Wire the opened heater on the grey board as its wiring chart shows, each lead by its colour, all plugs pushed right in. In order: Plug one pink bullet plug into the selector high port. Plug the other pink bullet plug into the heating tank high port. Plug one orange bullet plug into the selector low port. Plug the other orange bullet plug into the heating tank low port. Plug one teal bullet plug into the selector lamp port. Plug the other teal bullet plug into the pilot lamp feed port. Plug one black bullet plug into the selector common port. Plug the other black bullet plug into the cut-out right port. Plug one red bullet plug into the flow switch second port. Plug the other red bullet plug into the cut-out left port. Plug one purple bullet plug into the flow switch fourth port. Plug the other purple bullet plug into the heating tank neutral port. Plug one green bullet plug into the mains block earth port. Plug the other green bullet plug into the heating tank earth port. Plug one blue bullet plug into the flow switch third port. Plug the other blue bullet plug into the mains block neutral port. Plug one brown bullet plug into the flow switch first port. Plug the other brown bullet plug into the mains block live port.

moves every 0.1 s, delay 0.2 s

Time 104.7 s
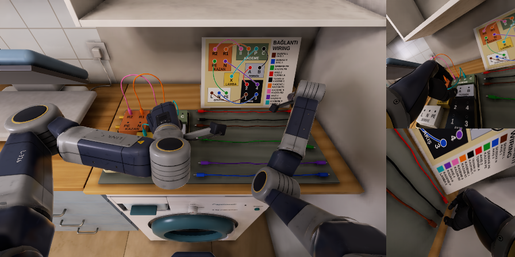C548 R610626382553585500500500600011t515528624i515565625m507543574r490540566l479539559e554613294 L487594337505585552536547419012t515472625i515434626m506457574r490460566l478461559e420571309 E500548

R500501499501500497500i500499500 L498502501
R499506499501500492500t501506499i501493498m500500499r500500499l500500499 L495506507
R498510499500500487500t500501500i500499500m499500500r500499500l501500500 L494511512
R498514499500500483500t501507498i501493498m500500499r500500499l500500499 L494514514
R498517499500500482500t499498501i499502501m500500501r500500501l500500501 L496515514
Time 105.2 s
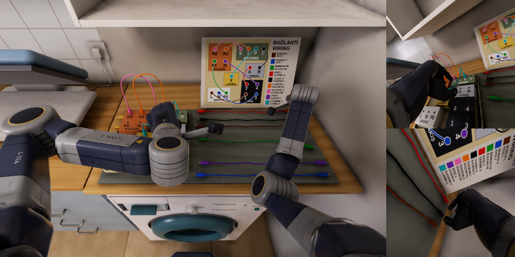C548 R610628382559580500501500600007t515531624i516562625m507543573r490540566l478539559e553615292 L485596339505585552536547419012t515472625i515434626m506457574r490460566l478461559e418572308 E500548

R498516499500500485500t500502500i500498500r500501500l500500501 L498516512
R499512499500500489500t500506499i500494499m500500498r500501498l500501498 L498510512499500499500e493500497
R499506499500499494500t500499500i500502500m500500501r499500500l501500500 L494495513496500498500
R499501499t500497501m500500501r500500501 L491483514494500497500
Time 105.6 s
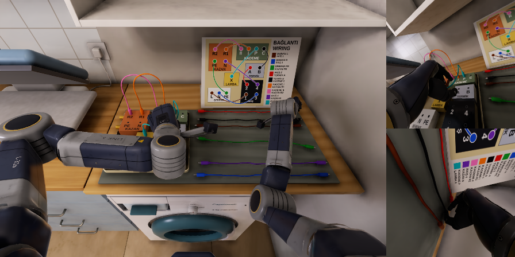C548 R611634382577564500501500600005t515532624i516561625m507543574r490540566l479539560e551620285 L484603346505586552536547419012t515472625i515434626m506457574r490460566l478461559e414574306 E500548

Ri499505501l500500501 L489479515493500496500
Rt500497501i499504501 L488479515492500496500
Rt500497501i499504501 L486479515492500496500e487489493
Rt501498501 L484481514492500496500
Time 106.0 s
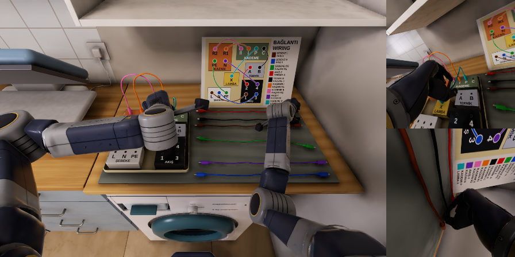C548 R610634382579561500500500600007t514531624i515562625m507543575r490541566l479539559e551622284 L480596353509590543538537415012t515472625i515434626m506457574r490460566l478461559e409571304 E500548

L483483515492500496500
Ri499503501 L483485516492500496500
L481488517492501496500
Rt502499500 L481491517492501496500
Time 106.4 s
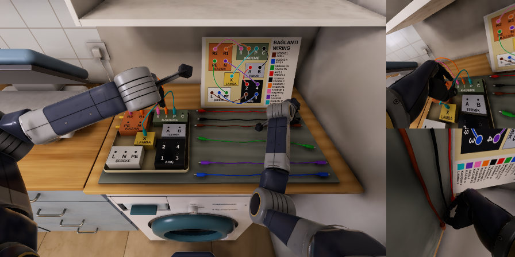C548 R610634382579561500500500600008t514530625i515563625m507543575r490541566l478539559e551622284 L473589359515594531540523411012t515472625i515434626m506457574r490460566l478461559e403568301 E500548

L481495517492500497500
L482498516493500497500e496497497
Ri500502500 L482501516495500497500
Rt502500499 L483503515496499498500
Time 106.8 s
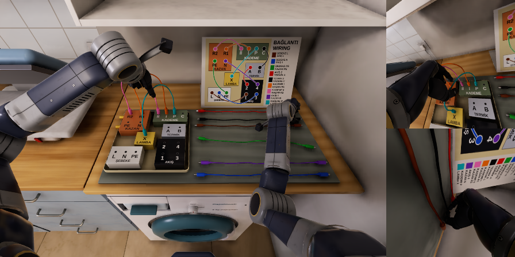C548 R610634382579561500500500600009t514530625i515564626m507543575r490541566l478539559e551621284 L465586367520596518540509409012t515472625i515434626m506457574r490460566l478461559e400567298 E500548

L486503513496499498500
Ri500501500 L491501507497500498500
Rt502499500 L500497496
Rt501504499i501496499m500500499r500500499 L507494487
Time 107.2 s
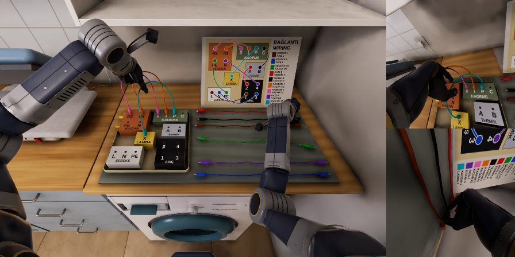C548 R610634382579561500500500600009t514529624i515564625m507543575r490541566l478539559e551621284 L459587373523596512541501409012t515472625i515434626m506457574r490460566l478461559e399567297 E500548

Rt501509499i501491498m500500497r500500497l501500498 L510491483500500501500
Rt502512497i502488496 L508486485
Rt501509498m500500497r500500497l501500497 L503477489e500484501
Rt501504499i501494499m500500497r500500497 L498472492
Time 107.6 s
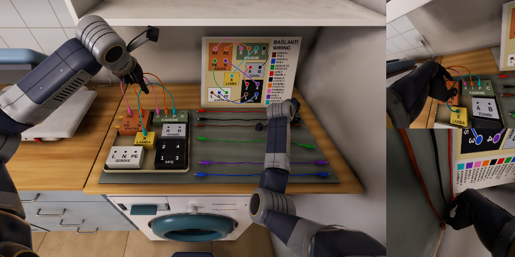C548 R610634382579561500500500600003t515534623i516560625m507543573r490541565l479540558e551621284 L461584368524597511541500409012t515472625i515434626m506457574r490460566l478461559e399566297 E500548

Rt500503500i500497500m500500497l500500498 L496475494
Rt500501500i500499500m500500497r500500497l500500498 L497482496
Rt500501500m500500497r500500497l500500498 L499491498
Rt500496501i499504501r500501498l500501499
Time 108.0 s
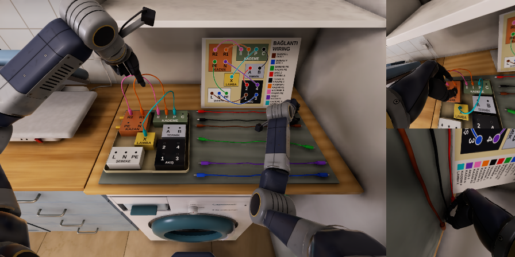C548 R610635382579561500500500600002t515534624i516559625m507543569r490540562l479540556e551622284 L460574365524596511541500409012t515472625i515434626m506457574r490460566l478461559e399561298 E500548

Rm500500501r500501502l500500501
Rm499500504r500500504l500500503
Rt501499500m499500505l500499504
Rr500499503
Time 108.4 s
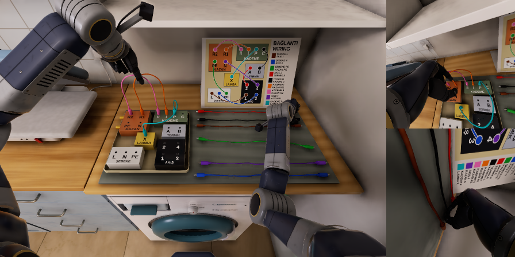C548 R610635382579561500500500600005t515532624i516560625m507543568r491541561l479540555e551622284 L460573365524597511541500409012t515472625i515434626m506457574r490460566l478461559e399560298 E500548

Rm500500502 L501499500
hold
Rm500500501
hold
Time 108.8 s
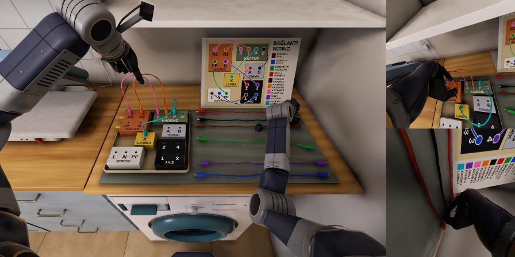C548 R610635382579561500500500600005t515531624i516560625m506543572r491540564l478539558e551622284 L460573365524597511541500409012t515472625i515434626m506457574r490460566l478461559e399560298 E500548

hold
Rt501505499i501497499
Rt502513497i502489497m500500498r499501499l501500499
Rt502522493i503481493m500500497r500500497l501500497
Rt502523491i504477490m500500497
R501500498t503522491i505477489m500500497r500500497 L504501499500501501500
R501497496i504476489m500500497r500500497l500501498 L512506501500504503500
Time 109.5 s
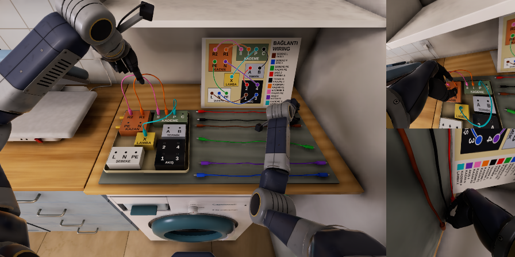C548 R610635382579561501500500600001t515535624i516559625m506543572r490540564l479539558e551622284 L460573365524597511541500409012t515472625i515434626m506457574r490460566l478461559e399560298 E500548

R500494491500502502500m500500497l500501498 L521512503500508506500
R497491482501504506500t502516494i503482493m500500497r500500497l500501498 L531517504500511509500
R496491472502506510500t502508497i500489496m500500497r500501497l500501498 L538520504501513510500e523497515
R497492461503507514500m500500497l500501498 L541520504501514510500
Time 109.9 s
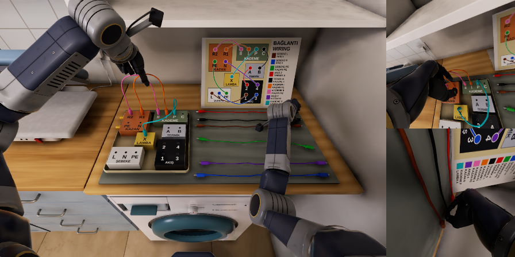C548 R610634381579562500500500600000t515537623i517558625m506544568r490540560l479540555e551622283 L463575366521597510536501407012t515472625i515434626m506457574r490460566l478461559e402560300 E500548

R498492454503508516500t503512496i502487495 L542520503501514510500
R498490451503509516500t503516495i502485494m500501498r499501499l500501499 L544522502501515511500
R499490450502509516500t503518494i503482493e499504492 L543524503501515511500e533501515
R499489450502509516500t503521492i503480491r499501499e497505490 L543526503501514510500e534502513
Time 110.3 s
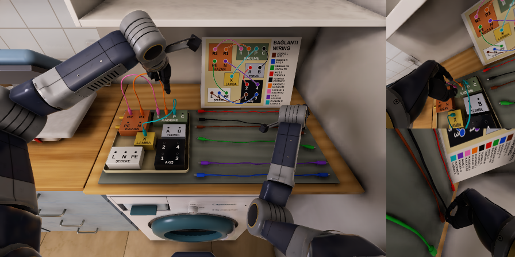C548 R608631364564576495511496599000t515535623i517558625m506544564r491541557l478541552e549626277 L482585368506600507513506401012t515472625i515434626m506457574r490460566l478461559e413559307 E500548

R498489450503509516500t504523491i504478490r500502499e498504491 L542527503501514510500e536505511
R497490451502509516500 L541529503501514510500e538507510
R497491455502509515500 L540531502501514510500e537509507
R497493465502507512500 L538534502501514510500e538511505
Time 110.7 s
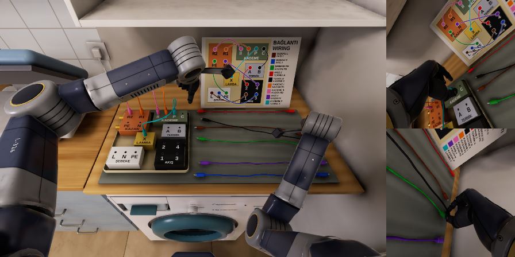C548 R606627342543590492525496597000t515536624i516557625m506545563r490542556l478542551e548629271 L501597370490599508489507401012t515472625i515434626m506457574r490460566l478461559e429560313 E500548

R498496477500505508500 L535536502501514510500e537511503
R499498490500503504500 L532537503501514510500e534513500
Rt503521492i504479491 L526535503501513509500e528514498
R499499499t502513495i502486495m500501499l500500499 L516528501501510507500e520510498
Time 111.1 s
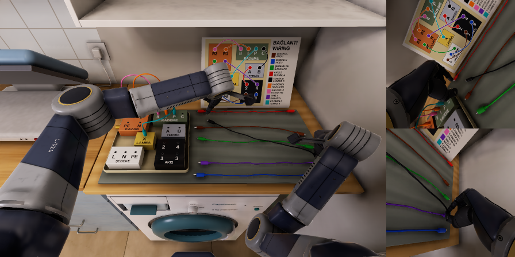C548 R604624327526596491535499594000t515536624i516557625m506545563r490543556l478542551e548630269 L517611372476596513467504406012t515472625i515434626m506457574r490460566l478461559e445564315 E500548

R499499498499500500500t502509497i502491497 L508519500501506504500
L502508499500503501500
L499501499500501500500
hold
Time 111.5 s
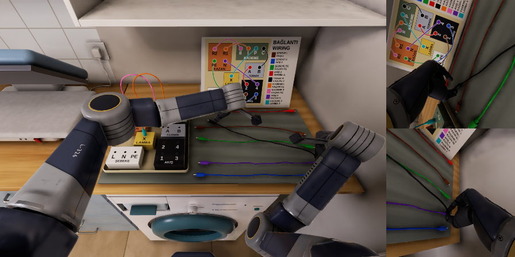C548 R604624327524597491536499593001t515536624i516558625m506545563r490543556l478542551e548630269 L525623373468593517453500412012t515472625i515434626m506457574r490460566l478461559e455568314 E500548

L499499499
hold
hold
L498499499
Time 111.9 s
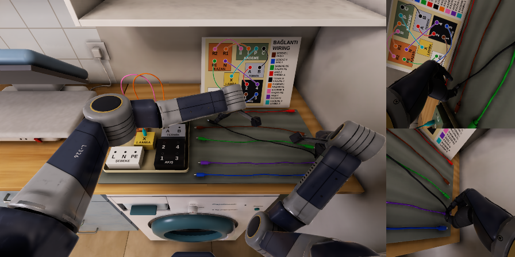C548 R604624327525596491536500593001t515535624i517558625m506546562r490543556l478542550e548630270 L526625373467593518452500412012t515472625i515434626m506457574r490460566l478461559e455569314 E500548

L497499499
hold
hold
hold
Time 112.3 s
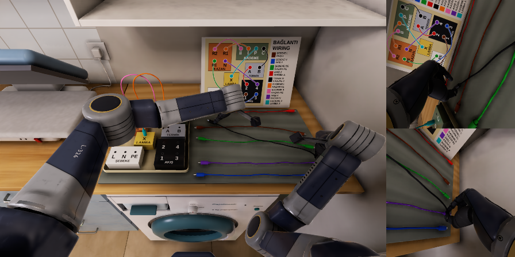C548 R604624327525596491536500593001t515535624i517558625m506546562r490543556l478542550e548630270 L525625373467593518452500412012t515472625i515434626m506457574r490460566l478461559e455569314 E500548

L498502500503501504500t500506500i500494500
L497506501505502508500
L497508502506503511500t500506500
L496509503507503513500
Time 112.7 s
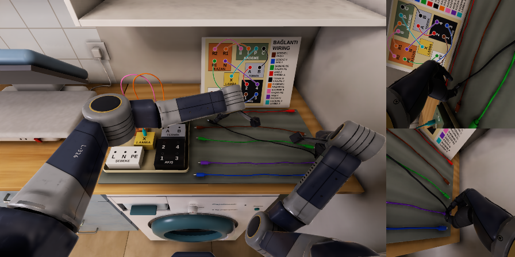C548 R604624327525596491536500593001t515535624i517558625m506546562r490543556l478542550e548630270 L525625374465592520451501413013t515473625i515433626m506457574r490460566l478461559e455569314 E500548

L496510502508502513500
L498511501508502513500
L499512499508502513500
L500511498508501513500
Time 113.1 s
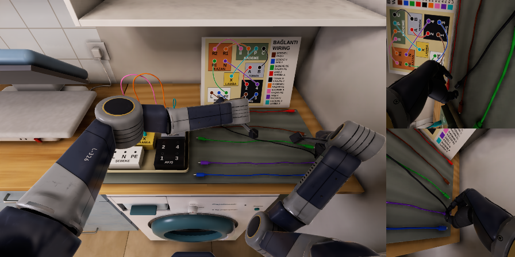C548 R604624327525596491536500593001t515535624i517558625m506546562r490543556l478542550e548630270 L523629376450581531448500415021t515479625i515428626m506457574r490460566l478461559e461570313 E500548

L501510498507500511500
L500508498506500509500
L499504499504500505500
hold
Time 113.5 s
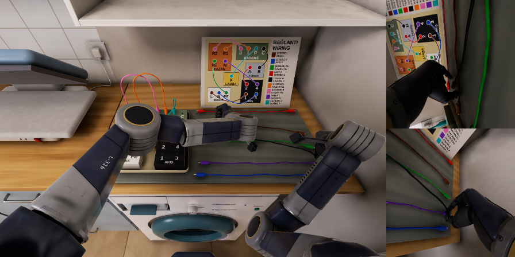C548 R604624327525596491536500593001t515535624i517558625m506546562r490543556l478542550e548630270 L523634376436566540447500415022t515479625i515428626m506457574r490460566l478461559e470573311 E500548

hold
Lt502499500
hold
L498502499t503499500i500499500
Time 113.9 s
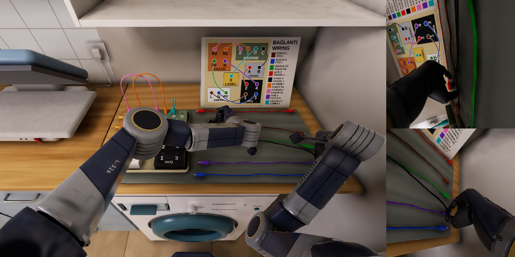C548 R604624327525597491536500593001t515535624i517558625m506546562r490543556l478542550e548630270 L523634376433561542447500415022t514479625i515428626m506457574r490460566l478461559e473574310 E500548

hold
L498503500
hold
Lt504499500i500499500
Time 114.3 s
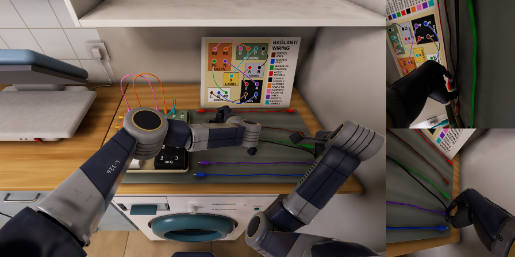C548 R604624327525596491536500593001t515535624i517558625m506546562r490543556l478542550e548630270 L523634376433561542447500415022t514479624i515428625m506457574r490460566l478461559e473574310 E500548

hold
Lt503495500i500504500
Lt502494500i500505500
hold
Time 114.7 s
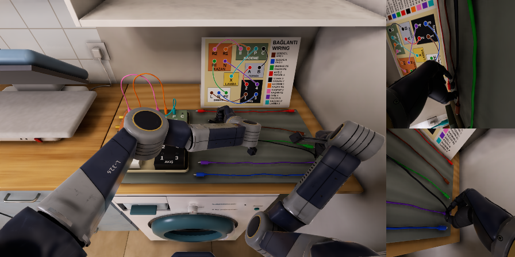C548 R604624327525597491536500593001t515535624i517558625m506546562r490543556l478542550e548630270 L523634376433561542447500415022t514479624i515428625m506457574r490460566l478461559e473575310 E500548

L497502499t502494500i501506500
Lt502494500i501506500
Li501507500
Lt501494499i501509499
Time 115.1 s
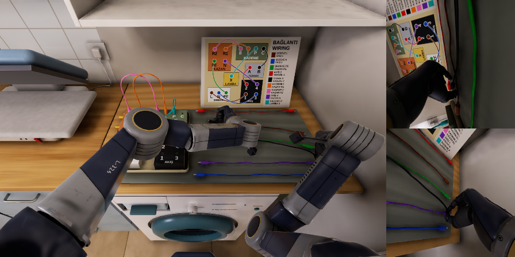C548 R604624327524597491536500593001t515535624i517558625m506546562r490543556l478542550e548630270 L523634376433561543446500416018t513476625i514430626m506457574r490460566l478461559e473575310 E500548

Lt501494499i501509499
Lt501494500i501510499
hold
Lt501497500i502511499
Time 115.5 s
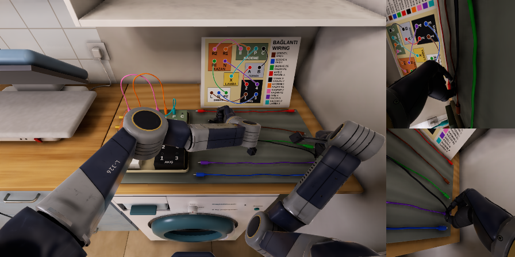C548 R604624327525597491536500593001t515535624i517558625m506546562r490543556l478542550e548630270 L523634376433561543446501416011t514470624i514432626m506457574r490460566l478461559e472574310 E500548

Lt501495500i502511499
Lt501494500i502512499
Rt503509497i501490496 Li502513498
Lt501494500i502513498
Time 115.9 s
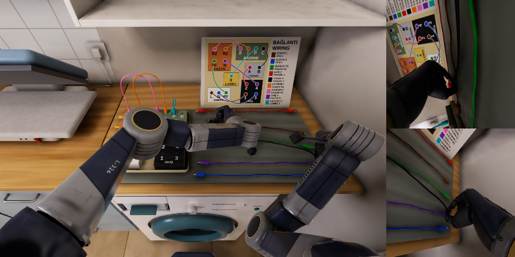C548 R604624327525597491536500593001t515535624i517558625m506546562r490543556l478542550e548630270 L523634376433561543446501416005t514466625i515436627m506457574r490460566l478461559e472574310 E500548

Lt501495498i502514496
Lt502485494i504523492m500500498r500499498l501500498
Lt503476489i506531487m500500497r500500497
R498499500t500510497i501491497 Lt503474488i506533485m500500497l501500497
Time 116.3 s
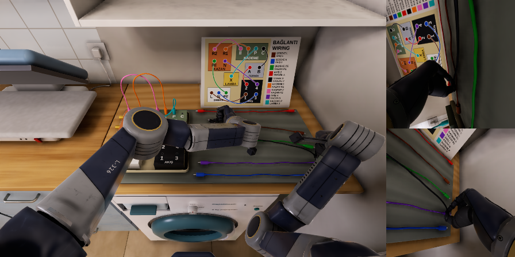C548 R604624327525596491536500593002t517535624i516557625m506546562r490543556l478542550e548630270 L523634376433561543446501416000t514463625i515439628m506457574r490460566l478461559e472574310 E500548

R494498503501499502500 L497499498498499499500t503475489m500500497r500500497
R490497506501499503500 L497496498498499497500m500500497r500500497l500500498e496494502
R490497507500499503500 L496493498498497492500m500500497r500500497l500500498
R491498507500498503500 L496492498497496487500t502482493i504525490m500500497r500500497l500499498
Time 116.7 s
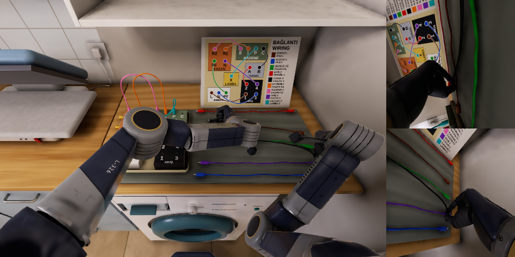C548 R603624328523597491536500593002t517535624i516557625m506546562r490543556l478542550e548629270 L523634376433561542447501415000t515461624i516440627m506456571r490460563l479461556e472574310 E500548

R491497508501498504500 L496493498496495484500t501489496i502518494m500500497r500500497l501499498
R490496512501498505500 L496493499496494483500t502488496m500500497l500499498
R487495518501497507500 L496493499495494483500m500500497r500499497l500499498
R484493524502496509500 L495492499495495483500
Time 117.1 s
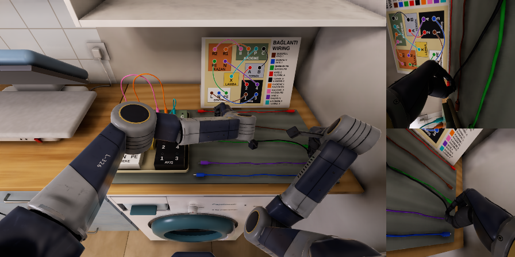C548 R600624331519598492534501594002t516535624i516558625m506546562r490543556l478542550e547628273 L522633376441572537451505413000t515462624i515441627m506456567r490460560l479460554e466572312 E500548

R484491528502495511500 L495491498496495483500e477497504
R485491529502494512500t500509497 L495491498496494483500t502485495m500499498r499499499l500499499
R486490529502494512500 L494490498496494483500
R486489527502494512500 L494489498496494483500
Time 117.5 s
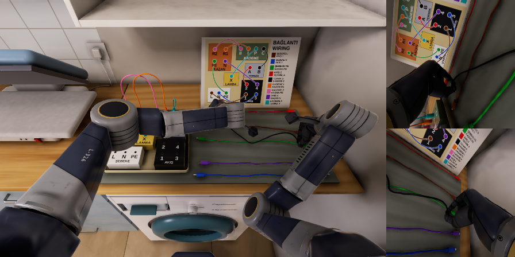C548 R593621342505600495527504596002t516535624i516558625m506546562r490543556l478542550e547623282 L521629375462589526462511408000t515464625i516442627m507456564r490459557l479459552e456571314 E500548

R485489525503494513500 L494488498496495483500r500498499
R485490523503495513500 L494488497496495483500
R486490521502495512500 L494487497496494483500e479504498
R486491520502494512500t500509497 L495487497496494483500e479504497
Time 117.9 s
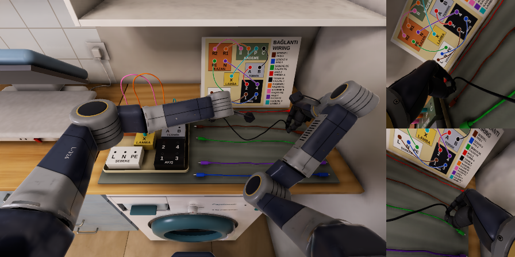C548 R586616355486599497517505598002t516535624i516557625m506546562r490543556l478542550e548614292 L520625374485597518473513405000t515464625i516442627m507455563r490458556l478458551e445573314 E500548

R485491518502494513500 L495486497496495483500e479506496
R485492515502495513500 L495487496496495483500e480508495
R485493512503495512500 L495487496496494483500
R486494510503494512500 L495487496496494483500
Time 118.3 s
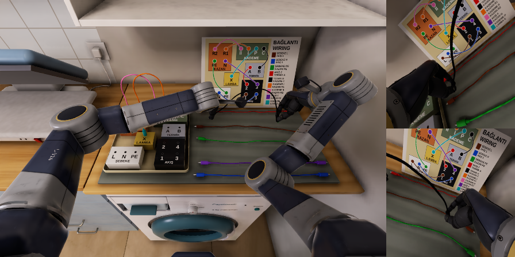C548 R580613364469595498508505600002t516535624i516557625m506546562r490543556l478542550e549607299 L519620373507599512484513402000t515464625i516442627m507455563r490457556l478458551e435575313 E500548

R487495509502494512500 L495487495496495484500
R488496508502495512500 L496488495496495483500
R490497506502496510500 L496490495496495483500
R492497505501497508500 L496491495496495484500e486513491
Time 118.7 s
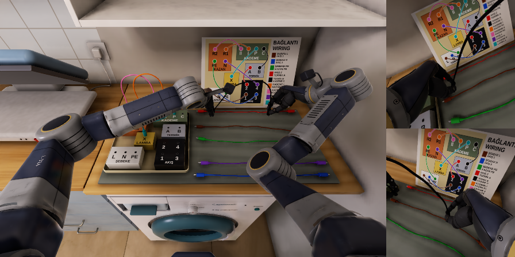C548 R573610369452588497499503600002t515535624i516557625m506546562r490543556l478542550e550603302 L518615372532595508496509401000t515464625i516442627m507455563r490457556l478458551e427580310 E500548

R494497504501498505500 L497492495496495485500
R495497503501499503500 L498493496497496487500
L498496498498498493500
hold
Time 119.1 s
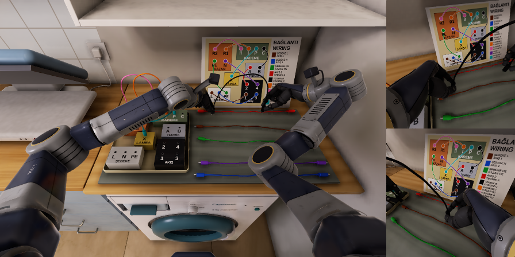C548 R568608373440580495492500600002t515535624i516557625m506546562r490543556l478542550e551600304 L518609369556582505506502400000t515464625i516442627m507455563r490457556l478458551e421586306 E500548

hold
hold
hold
hold
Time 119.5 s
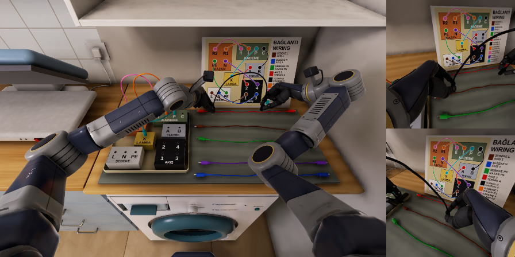C548 R568608373439579495492500600002t515535624i516557625m506546562r490543556l478542550e551600304 L518608369561579505508500400000t515464625i516442627m507455563r490457556l478458551e420588304 E500548

R500500498
Lt503485495i503516495
hold
hold
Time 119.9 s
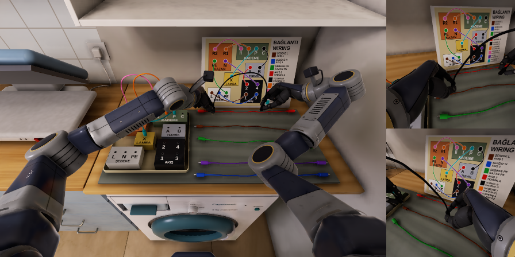C548 R568608373439579495492500600002t515535624i516557625m506546562r490543556l478542550e551600304 L518608369561579505508500400000t515464625i516442627m507455563r490457556l478458551e420588305 E500548

hold
hold
hold
hold
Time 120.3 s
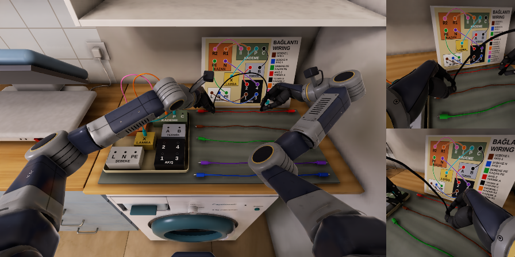C548 R568608373439579495492500600002t515535624i516557625m506546562r490543556l478542550e551600304 L518608369561579505508500400000t515464625i516441627m507455562r490457556l478458551e420588304 E500548

hold
hold
hold
hold
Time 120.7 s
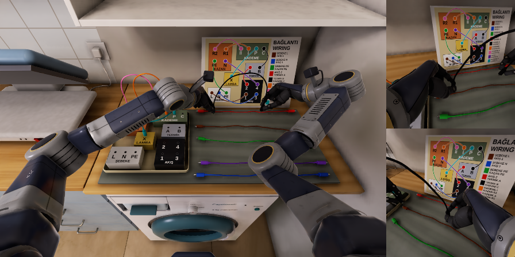C548 R568608373439579495492500600002t515535624i516557625m506546562r490543556l478542550e551600304 L518608369561579505508500400000t515464625i516441627m507455562r490457556l478458551e420588304 E500548

hold
hold
hold
hold
